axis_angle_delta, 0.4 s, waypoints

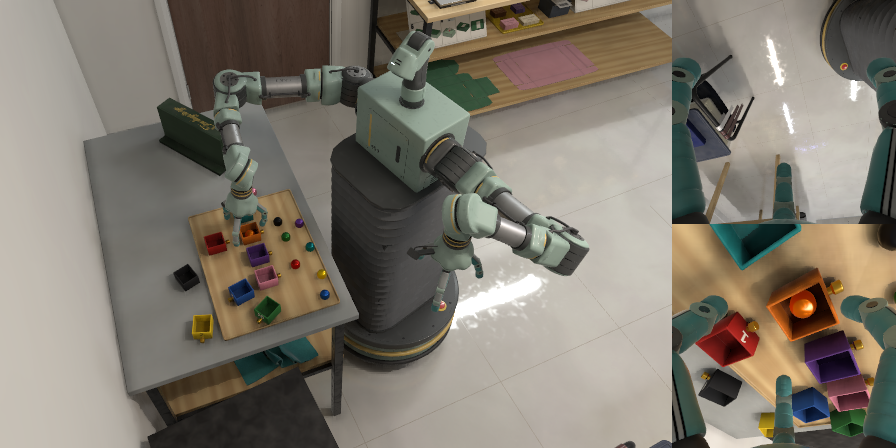R 510 -164 69, 11 -3 -99, -22 97 -5, 106, tips 0 -61 147, 53 31 147, -53 30 147. L 300 428 309, 0 0 -100, 0 -100 0, 142, tips 0 82 147, 71 -41 147, -71 -41 147. Base. Camera 974 855 1467, -39 -48 -79, -78 62 1

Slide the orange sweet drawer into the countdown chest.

right position: -5.3 1.4 -0.7; rotation: 0.29 0.95 0.08 4.2; gripper: 10.6; thumb: 0.0 0.0 0.0; index: 0.0 -0.1 0.0; middle: 0.0 0.0 0.0
left position: 0.0 0.0 0.0
base: 0.0 0.0 0.0
